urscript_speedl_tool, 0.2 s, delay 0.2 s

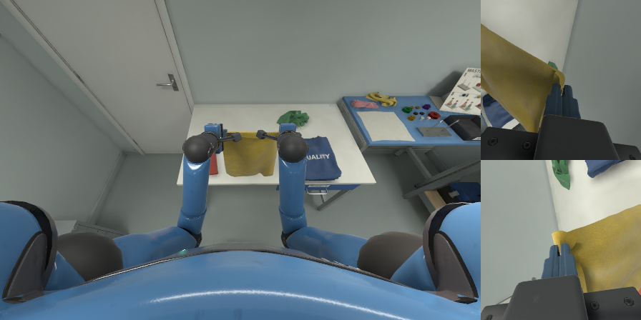R 170 474 437, 13 58 80, 1 81 -59, 3. L -68 476 434, 21 58 79, -1 -81 59, 4. Base. Head 0 57. Camera 1757, 0 84 54, 100 0 0

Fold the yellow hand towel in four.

speedl(in_tool([-0.004, 0.211, 0.042, -0.35, 0.00, -0.06]), a=5) # right
rq_move(255) # right
speedl(in_tool([0.008, -0.211, 0.042, 0.35, 0.00, -0.08]), a=5) # left
rq_move(252) # left
set_base([0.000, 0.000, 0.00])
set_head([0.00, 0.00])
